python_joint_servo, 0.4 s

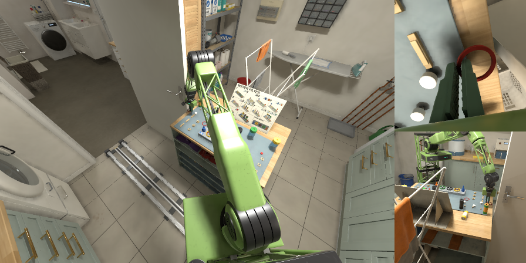R joints -6 67 76 0 36 56, 1020 103 865, 0 0 -100, 77 64 0, 7. Torso joints 842. Base. Head -8 50. Camera 17 184 1758, 64 -9 -77, -14 -99 0
arm.servo_j([-0.107, 1.170, 1.333, -0.001, 0.637, 0.979])
arm.gripper.move(0.007)
torso.move(0.842)
base.move(0.000, 0.000, 0.000)
head.move(-0.139, 0.872)

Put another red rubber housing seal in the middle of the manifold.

arm.servo_j([-0.073, 1.045, 1.592, 0.000, 0.505, 0.946])
arm.gripper.move(0.006)
head.move(-0.136, 0.872)
